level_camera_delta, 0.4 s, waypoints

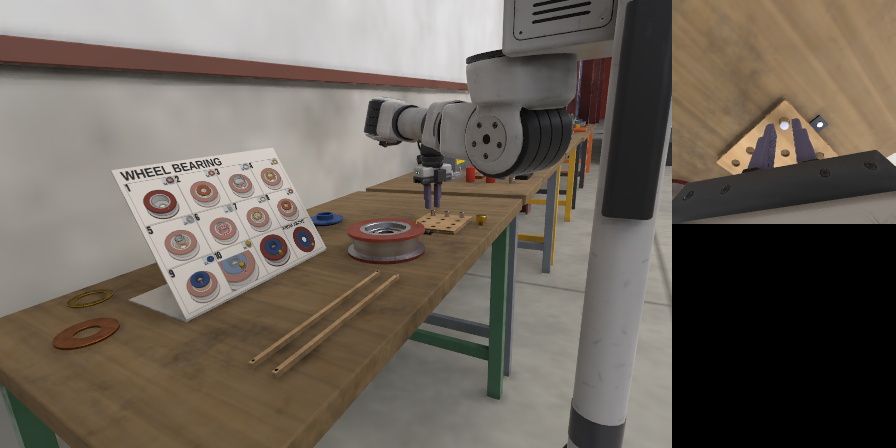R 284 277 1210, 0 100 2, 90 -1 44, 23. Base. Camera 324, -2 25 97, 100 7 0

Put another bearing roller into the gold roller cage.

R500512500500500500500 B500499500
